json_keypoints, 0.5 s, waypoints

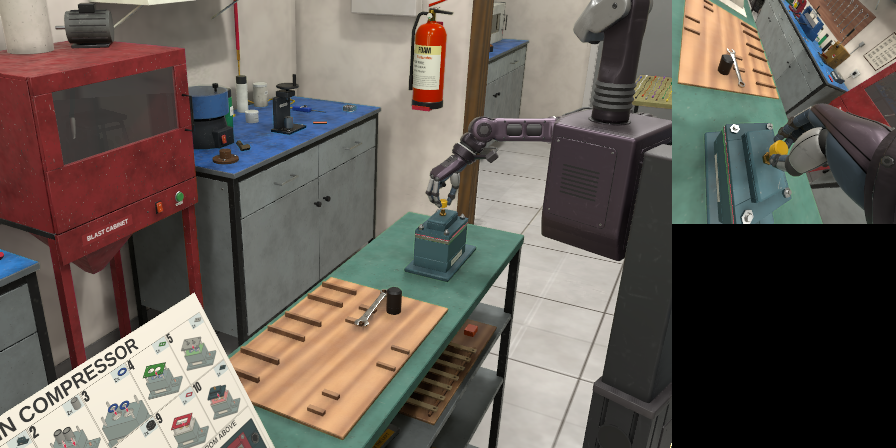R 507 -152 173, 0 0 -100, 47 88 0, 14, tips 12 26 104, 20 53 106, 5 53 105, -9 36 47, -18 35 43. Base. Camera -451 1106 775, 67 -63 -39, -68 -73 0
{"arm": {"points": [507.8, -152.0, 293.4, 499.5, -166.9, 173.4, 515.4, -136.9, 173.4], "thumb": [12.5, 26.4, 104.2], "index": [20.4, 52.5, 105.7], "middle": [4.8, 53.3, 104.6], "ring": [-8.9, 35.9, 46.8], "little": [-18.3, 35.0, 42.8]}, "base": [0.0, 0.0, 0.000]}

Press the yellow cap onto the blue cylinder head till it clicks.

{"arm": {"points": [510.1, -153.6, 289.6, 504.8, -163.9, 169.7, 514.3, -146.3, 169.5], "thumb": [14.7, 38.4, 100.3], "index": [18.9, 45.0, 103.5], "middle": [4.7, 48.2, 102.6], "ring": [-9.1, 36.1, 46.4], "little": [-17.7, 34.2, 43.3]}, "base": [0.1, 0.0, 0.001]}
